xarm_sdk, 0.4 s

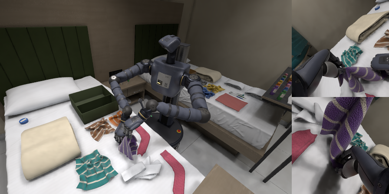R 596 -5 594, 0 0 -100, 95 32 0, 21, tips 15 29 124, 21 64 125, 4 65 125, -13 65 122, -28 67 110. L 658 102 802, 16 -6 -98, -90 41 -17, 0, tips 14 -37 125, 22 -50 126, 3 -48 126, -12 -47 121, -28 -49 109. Base. Camera 1055 478 1437, -68 -47 -56, -60 79 7
right.set_servo_cartesian([596.0, -5.2, 594.1, -179.9, -0.2, 108.9])
right.set_gripper_position(182)
right.move_thumb(14.8, 29.0, 124.4)
right.move_index(21.1, 64.3, 125.5)
right.move_middle(3.8, 64.9, 125.3)
right.move_ring(-12.6, 65.0, 122.0)
right.move_little(-27.8, 67.0, 109.6)
left.set_servo_cartesian([657.7, 102.1, 801.9, -170.1, 0.5, -114.3])
left.set_gripper_position(0)
left.move_thumb(14.2, -37.3, 125.2)
left.move_index(21.6, -50.5, 125.7)
left.move_middle(2.6, -48.4, 126.2)
left.move_ring(-12.2, -47.2, 121.3)
left.move_little(-28.1, -49.3, 109.3)
base.move(0.0, 0.0, 0.0)

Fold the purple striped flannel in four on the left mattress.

right.set_servo_cartesian([596.4, -5.2, 592.7, -179.8, -0.1, 108.9])
right.set_gripper_position(185)
right.move_thumb(14.5, 28.7, 123.9)
right.move_index(21.1, 64.4, 125.5)
right.move_middle(3.8, 64.9, 126.0)
right.move_ring(-12.6, 64.9, 122.1)
right.move_little(-27.8, 66.9, 109.6)
left.set_servo_cartesian([657.7, 102.0, 802.0, -170.1, 0.5, -114.3])
left.move_thumb(21.0, -81.5, 99.9)
left.move_index(18.5, -25.4, 112.7)
left.move_middle(5.3, -35.2, 118.8)
left.move_ring(-12.2, -47.1, 121.3)
left.move_little(-28.0, -49.3, 109.3)
base.move(0.1, 0.0, 0.0)
